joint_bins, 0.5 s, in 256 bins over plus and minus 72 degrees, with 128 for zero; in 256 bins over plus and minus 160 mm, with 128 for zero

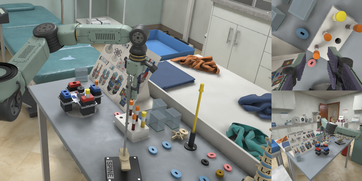R joints -56 104 82 93 75 97 16, 747 66 159, 0 0 -100, -83 -56 -1, 38. Torso joints 618. Base. Camera 165 -917 788, 45 75 -48, 88 -47 8

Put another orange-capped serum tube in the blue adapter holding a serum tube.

126 126 130 131 130 126 128 81 128 128 128 128
